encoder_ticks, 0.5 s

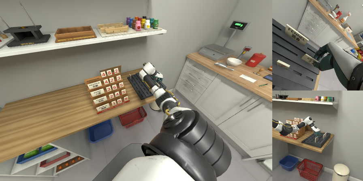R joints 27 42 61 -4 -93 88, 389 -678 111, -2 -5 -100, -34 -94 5, 10, tips 15 34 125, 23 60 125, 6 60 125, -10 40 66, -22 39 59. Torso joints 441. Base. Head -45 46. Camera 49 -63 686, 49 -49 -72, -70 -71 0
2356,2521,2737,2003,985,3049,10,15,34,125,23,60,125,6,60,125,-10,40,66,-22,39,59,441,0,0,2048,1539,2568

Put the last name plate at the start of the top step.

2356,2510,2712,1994,1011,3057,0,15,39,124,23,54,125,6,55,125,-10,40,66,-21,40,59,441,0,0,2048,1540,2569
